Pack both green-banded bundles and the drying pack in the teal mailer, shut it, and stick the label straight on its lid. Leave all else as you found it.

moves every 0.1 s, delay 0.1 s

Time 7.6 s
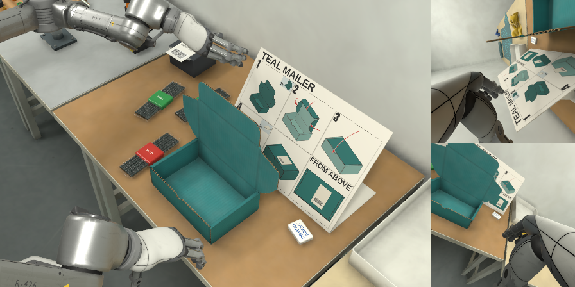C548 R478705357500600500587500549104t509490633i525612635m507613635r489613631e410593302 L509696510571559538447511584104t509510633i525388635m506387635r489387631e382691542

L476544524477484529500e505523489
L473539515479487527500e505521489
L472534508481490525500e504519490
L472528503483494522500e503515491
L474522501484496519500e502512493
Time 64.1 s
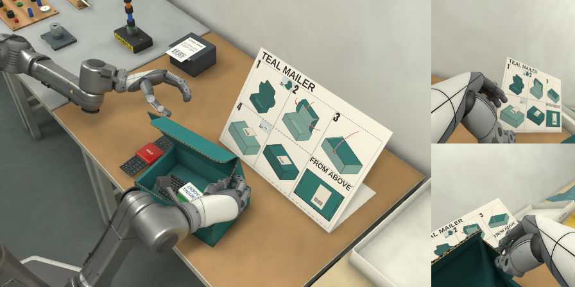C548 R512718420519550584598490484000t518546633i525563635m506559636r489557632e421760357 L476722488569545443429521432053t513484634i525415636m507415636r489414631e348721541

R513487510487499509500t500517492
R510490507490499507500t500517493
Rt500517493m500490495r500499500
R500496500t500517493i498492497r500496498
R499497499500500500500t500518493
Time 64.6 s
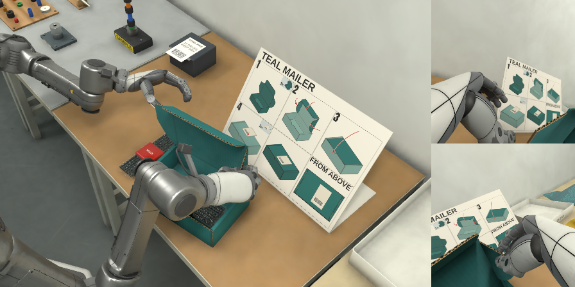C548 R516715423513563576599498486000t518546633i525561634m506559636r489557632e436753359 L476722488568545442429521432053t513484634i525415636m507415636r489414631e348721541

R499497499t500518493
Rt500518493r500498499
Rt500518492 L495500496500501500500
Rt500518492 L489500490500503500500
Rt499518492 L485500485500506501500
Rt499518493 L486500482500508501500
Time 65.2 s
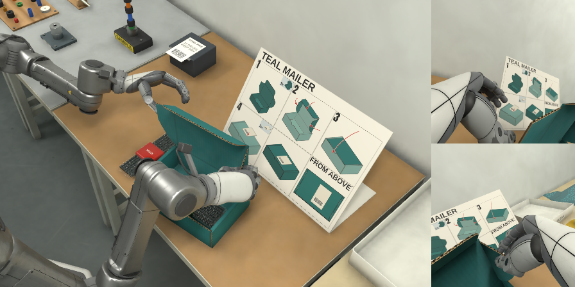C548 R516715423513563576599498486000t518546633i524561634m506559635r489556631e437753359 L473723485567545440427521434053t513484634i525415636m507415636r489414631e346721542

Rt499518493m500490495 L489500479501509502500
Rt499518493 L492500477501510502500e508486507
Rt499518492 L495499478501510502500
Rt499518492 L498499480500509502500t499504501
Rt499518492 L499499484500506501500
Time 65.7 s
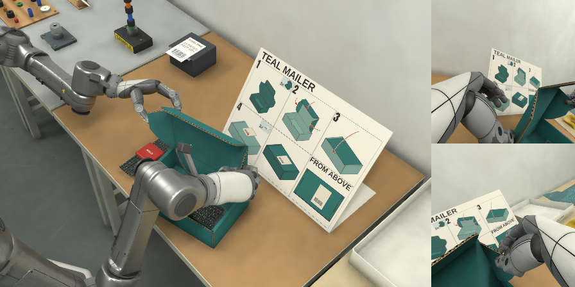C548 R516715422513563576599498486000t518545634i524561634m507559635r489556631e437753359 L468723474554548431417519448051t513482634i525415636m507415636r489414631e349715545

Rt499518492 Lt499503500
Rt499518493
Rt499518493 L500499499
Rt498518493m499489495
R498498499t498518492 L500499495
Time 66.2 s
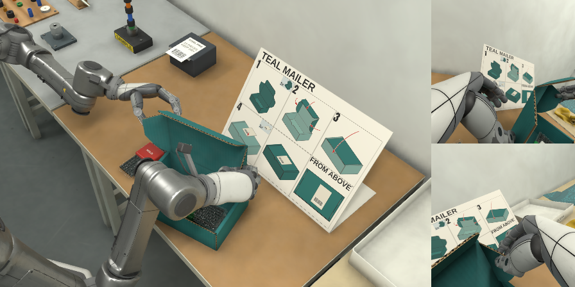C548 R516715422513563576599498486000t518545634i524561634m507558635r489556631e437753359 L468723471551548429415518451054t513485634i525415636m507415636r489414631e350715545

R497498500t498518492 L500500490
R496499500t498519492 L501500486
R495499500501500500500t498519492 L503500485
R495499500501500499500t498518492 L504500485
R495499500501500499500t498518492m500489494 L505500486
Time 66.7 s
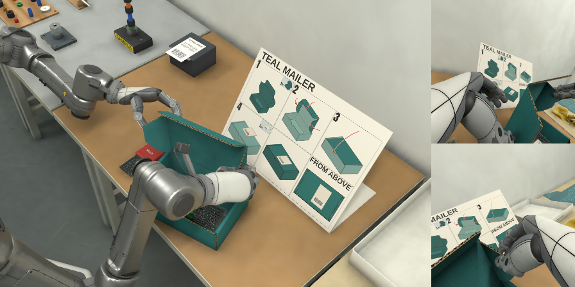C548 R515715423513563577599498485000t518545633i524561634m506558636r489555631e436753359 L469724467551548429415518451054t513485634i525415636m507415636r489414631e353717543

R494499500502500499500t498518492 L506500487t500501500
R494500500t498518492 L507500488e515503494
R495499499502500499500t498518492 L506500491
Rt498518493 Lt500499500
R497498500t498518493 Lt500498500
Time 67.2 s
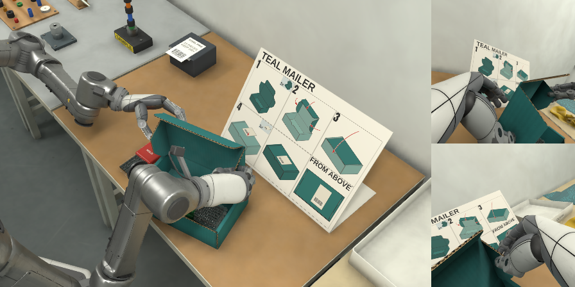C548 R513715423515561578599496485000t518545633i524561634m508558636r489554630e432756359 L473724461551548429415518451055t513486634i525415636m507415636r489414631e359719540

Rt497518493i500493498
R498498500t497518493
Rt497518492
R496500497502501499500t497518492 L499499498502500499500t500498501
R493503494506504497500t497518492e479509495 L497499495506500497500
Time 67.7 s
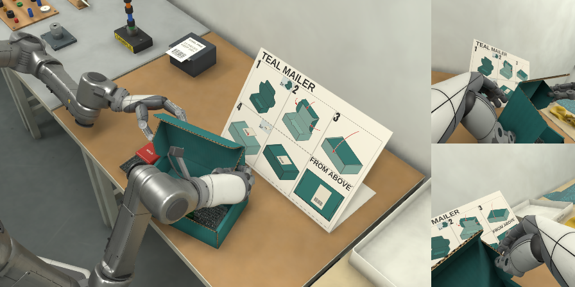C548 R513716422516560579599496484000t518545634i525562635m508559636r489554630e431756359 L473724460551549429415519451054t513485634i525415636m507415636r489414631e359719540

R490507490511505495500t497518492m498488493e465513485 L495500491510500494500t500497500
R488511487514505493500t497518493e456515477 L493501489513500493500
R489513486516503492500t497518493e453514472 L493502487514500493500
R490515486516500491500t497518493e457510469 L492502487514500493500
R492516487515498491500t497518493e460506470 L490500485513500493500
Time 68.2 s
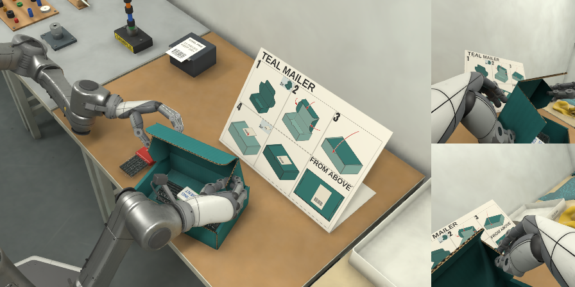C548 R509720417527536589596488475000t518545634i525562635m506558635r489554630e410763347 L469726456557557441418539459053t513483634i525415636m507415636r489414631e361722537

R493518488514496491500t497518493 L486498483513500493500
R494518490514496490500t497518492 L485497481513500493500
R495518491513496491500t497518492 L485497481512500494500
R496517492512497492500t497518492 L487497483510500496500t500500499e509503494
R496515494510498493500t497518493 L489498485508500497500e509502494
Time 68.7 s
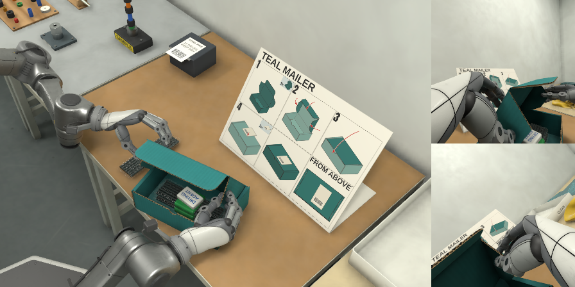C548 R506728411525509596595478477000t518545634i525562635m506558635r489554630e395763335 L463725447563563454423555469053t513483634i525414636m507415636r489414631e364725534

R497512496507499495500t497518493 L492499488505500497500e507503495
R497508498505499497500t497517493 L495499493503500498500e504502497
R498505500t497518493 L497499497t500501501
Rt497518493
Rt497518493
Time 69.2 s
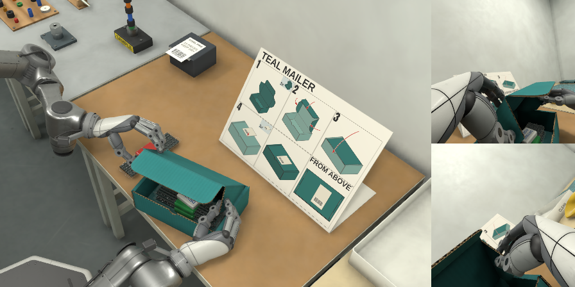C548 R506731410525500597594475476000t518545634i525562635m506558635r489554630e393762332 L461725443565564458424559472054t513484634i525414636m507415636r489414631e366726532

Rt497517493
Rt497517492
Rt498509497i499496499m500494497
R498501500t500500501i500500501m500499500
Rt500499500i500501500m500501500r500501500
R498501500
R496502494500499500500t500499499i500501499m500501499r500502500
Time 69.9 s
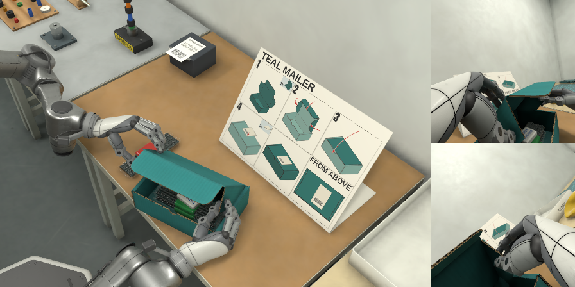C548 R506731410525500597594475476002t517544634i525564635m507560636r489555630e393762331 L461725443565564458424559472054t513484634i525414636m507415636r489414631e366726532

R492503485499497499500r500502500
R493501479498493497500t499495500i500504499m500505499r500506500
R498497478497489495500t498490501i500509500m500509500r500510500
R506493482496485494500t498487500i500512500m500511500r500514501
R511491488496483494500t498487500i500511501m500511500r500515501
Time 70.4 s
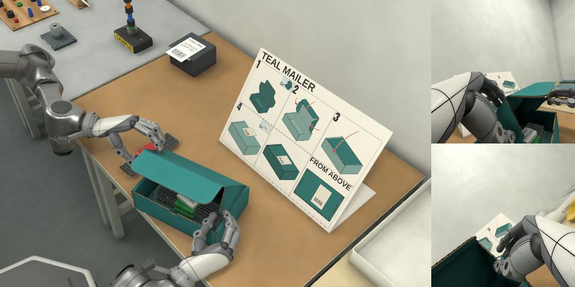C548 R504731401510503599594468492021t516534634i525573635m507570635r489566630e405747303 L461725443565564458424559472054t513484634i525414636m507415636r489414631e366726532

R514489492495483494500t498488500i500510501m500510501r500513501
R514487493495483493500t498489500i500510500m500510500r500512500
R512485493495483493500t498489500i500511500m500510500r500511500
R508484493495482493500t499492500m500508500r500509500
R504482494495482493500i500503500r500505500
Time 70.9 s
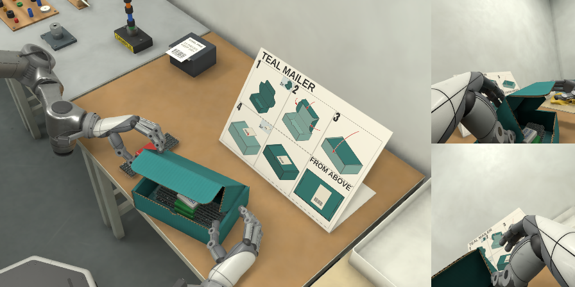C548 R510725397479511597587457524055t513516634i525590636m507586635r489586631e438710285 L461725443565564458424559472054t513484634i525414636m507415636r489414631e366726532

R500480495494482493500i500499500
R498480497494483493500i500498500
R496480499495483493500i500497500
R493482503495482493500 L498502498502501499500
R488485510495482493500 L498506495505501497500
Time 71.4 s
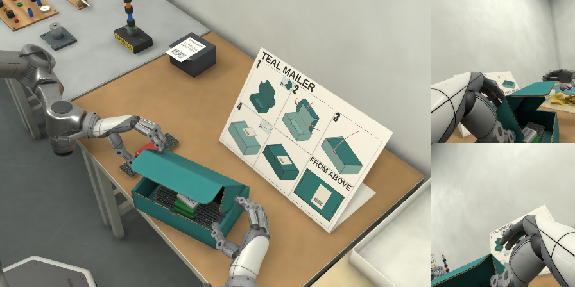C548 R508716395452524585569451553057t513515634i525588635m507587635r489588631e453689288 L461725443565564458424560473054t513484634i525414636m507415636r489414631e366726532

R483487517495482493500 L498509493508501495500
R479489522495482493500 L498510492509501495500
R474493526495483494500 L497510492509501495500
R468497528496484494500 L497510493509500495500
R463500528496485494500 L497508495507500496500t500499500e502503497
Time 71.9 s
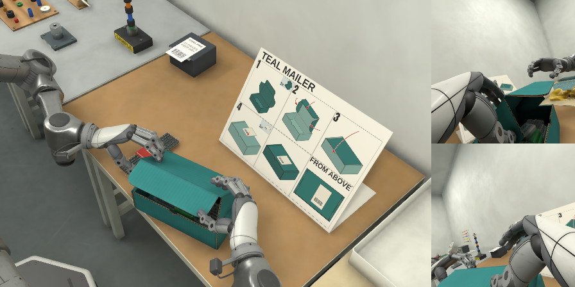C548 R495712405433538564543450575057t513514634i525587635m507587635r489588631e462685296 L460730440570564468430570484054t513485634i525414636m507415636r489414631e366729528

R462503527497487494500 Le502500500
R470509523498490496500 Li500501499
R483518517499494497500
R495523514 Lt500498499
R502524514 L499500500500500499500
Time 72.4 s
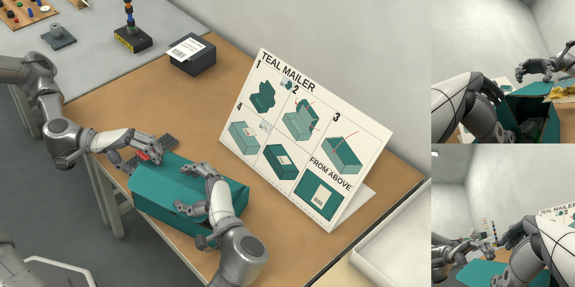C548 R484720414426544551528451582057t513514634i525587635m507587635r489588631e466690302 L460732439571564470431571486055t513485634i525414635m507415636r489414631e367730528

R505520514499500500500 L499499500
R506516515
R504511512
Lt500497501i500500501
hold
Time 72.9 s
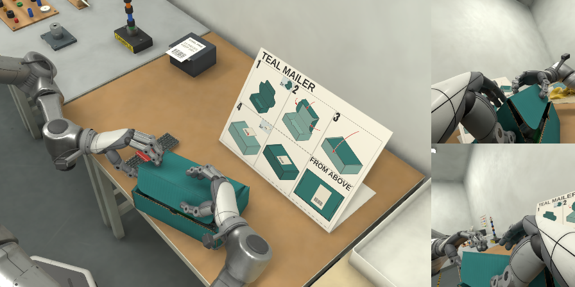C548 R486727419426544551528452583058t512513634i525587635m507587635r489588631e468695309 L460732439572563470431571487055t513486634i525415635m507415636r489414631e367730528

R499499502 Lt501496500
hold
R499504502501501499500t500502500 L499498508500499500500t500498500i500498500m500498500r500498500
R500510503500501497500t500503500 L497496520501497500500
R499515501499502496500 L497495534501496500500t500499500e484486520
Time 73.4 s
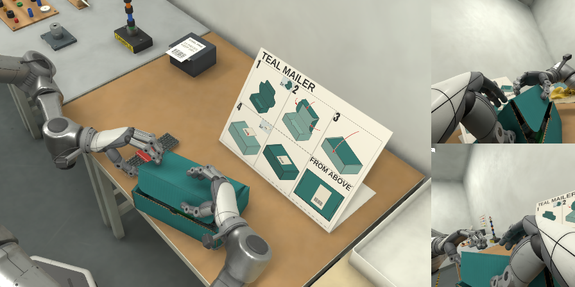C548 R487729420427546551528452583058t512513634i525587635m507587635r489588631e468696309 L459731443572563472431571486054t513483634i525413636m507413636r489413631e364729530

R497516498498503495500 L498496547502494500500t500502500e479480526
R493514492498503495500t501504500 L499497553502493501500e475478526
R489509486497503495500 L499498554502492501500e473479523
R488508483497503495500r500497500 L499499554503492500500t500501500e473480520
R488510484498503495500t500501500r500493500 L498502554504491500500e474482517
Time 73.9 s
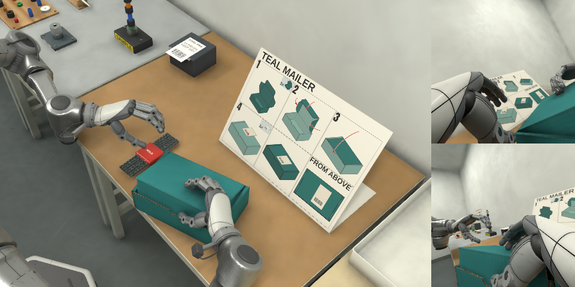C548 R484736415434554552528453584055t513516634i525587635m507588635r489595631e464695302 L459730470574565483433571480056t513485634i525413636m507413636r489412631e351718543

R489512486498502496500t500499500r500491500 L498504554503490501500e475484514
R491512488498502497500t500498500r500490500 L498506553503489501500e478487510
R493512491r499490500 L498509552504488501500e481490507
R495511494 L498510552505486500500e485493505
R497504498499500500500 L499511552506485501500
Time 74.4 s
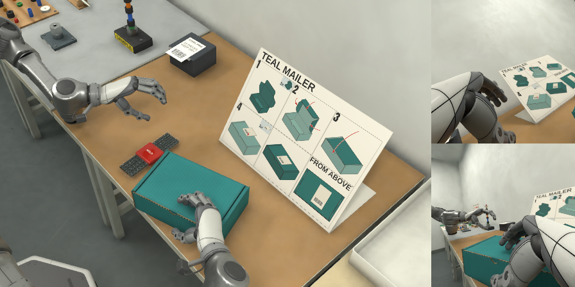C548 R480742410439558554528453584056t513515634i525587635m507588635r489588632e460695297 L458734500574567503437572471057t513485634i525413636m507413636r489412631e339711548

R498493499 L501512552506484501500
R498485500r499493499 L503511550505484501500e498501500
R499482500r500498500 L503509548505485501500e502499500
R499487500r500504500 L503506541505487501500e504500500
R499493500r500505500 L503504531504490501500e505501499
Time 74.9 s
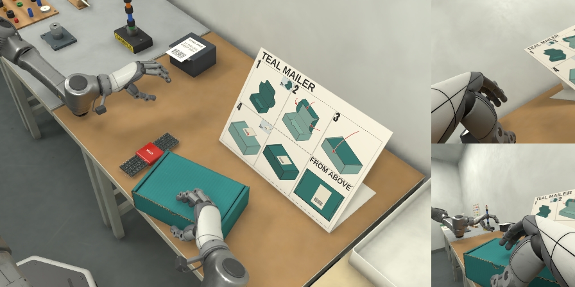C548 R480737409439559553528454584057t513514634i525587635m507588635r488584631e460691296 L460739527569567528444574462057t513485634i525413636m507413636r489412631e337710549

L502501518502493501500
L500499507501497500500
hold
hold
hold
hold
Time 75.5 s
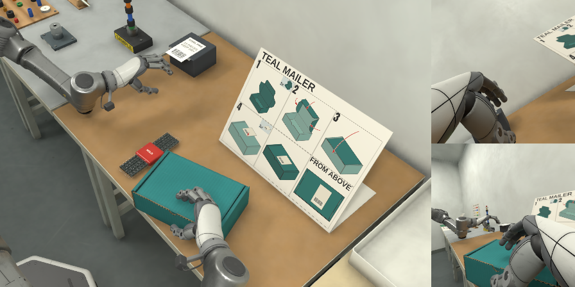C548 R480737409438558553528454584057t513514634i525587635m507588635r488588631e460691296 L460740532567567533446574460057t513485634i525413636m507413636r489412631e338710549

R488500506503501497500 L501501510501497500500t500498500i500502500m500502500r500502500
R476501512505502493500 L502501520502494500500t501495500i500505500m500506500r500505500
R467502516507504491500 L503501528503492501500t501492500i500508500m500509500r500508500
R464502517508504490500 L503501533503491501500t502490500m500506500r500505500e507498501
R464504518509504489500 L503502536503491501500t501496500i500506500m500506500r500505500e508497501
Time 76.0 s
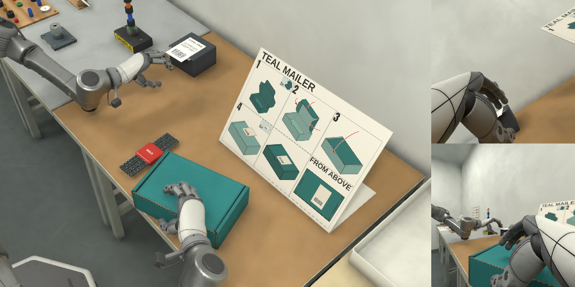C548 R469738416448560561526443578057t513514634i525587635m507588635r488588631e454698293 L461741543562566542449575457041t514478634i525420636m507421636r489419631e339710549

R466505519509504489500 L503502536503491500500t501497500i500505500r500505500e508499500
R469506519509505489500 L503501534503491500500t500498499i500503499m500502499e508500499
R473507518509504489500 L502501531503492501500t501488498i499507499m500504499
R479507515508504491500 L501501524502494501500t500499500i500501500m500501500
R485506512506503493500 L500501517502495500500t500497500i500503500m500501500
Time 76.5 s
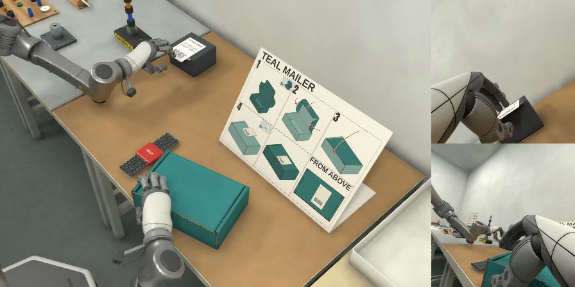C548 R454741426465558574519427566057t513514634i525587635m507588635r488588631e442718293 L463742561554565554455576454026t515469633i524428635m507426635r489424631e342710549

R491503507504502496500 L499499509t499505501i500497500m500498500
L499499503
hold
hold
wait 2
R502499506 L506499505t501496500i500502500m500503500r500504500
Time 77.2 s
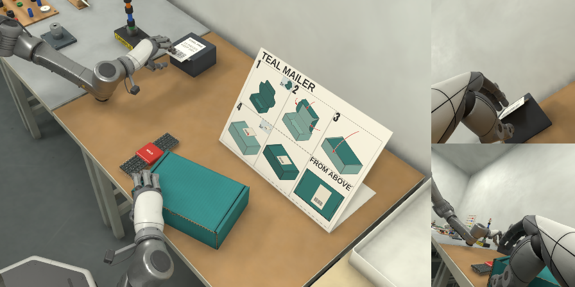C548 R453742428468557576517425563057t513514634i525587635m507588635r488588631e439722294 L463742563553564556456577454033t515474634i524425635m507425635r489424631e342710548

R505500512500501500500 L512499511t501495500i500504500m500504500r500505500
R507500515500504500500 L514500512t501495500m500504500r500505500
R507499516500506500500 L511500511t501496500i500504500m500504500r500505500e512498499
R506499517500507500500 L506499506t501497500i500504500m500504500r500505500e508497500
R506500517500507499500 Lt500497500i500504500m500504500r500505500
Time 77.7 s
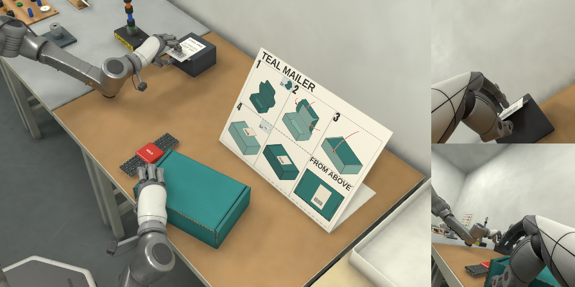C548 R456742435472556578521425562059t512512634i525587635m507588635r488588631e440727300 L469742569553564556456577454021t516467634i524430635m507430635r489431632e347709548

R506500517500507499500t500503500 Lt501497500i500504500m500504500r500506500
R506499517500507499500 Lt501497500i500504500m500504500r500505500
R506499516500507499500t501503500 Lt501496500i500504500m500505500r500506500
R505499515500507499500t501504500 Li500504500m500505500r499506500
R505499515501507500500 Lt501497500i500504500m500505500r499506500
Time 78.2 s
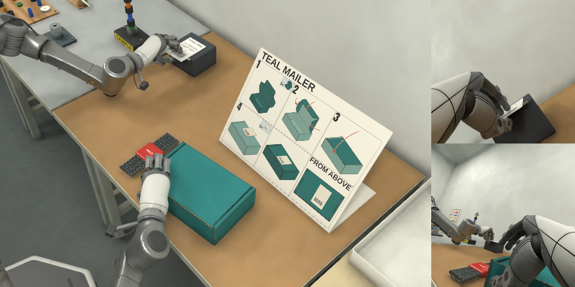C548 R459742444483557580529425560059t512512634i525587635m507588635r488588631e438735307 L469743569553564556456577454009t516462634i524436635m507437635r489440632e347709548

R504499514501507500500 L499498500t501497500i500504500m500505500
R504499513500506499500t501505500 L498493499t501496500i500505500m499500500r500501499
R502498510500505499500 L497488497t500501500i500505500m500499499
R497491498499501499500 L496483496t500499500i500502500m500501500r501501499
R493483486497498498500 L495479496t500494498i500502498m500504499
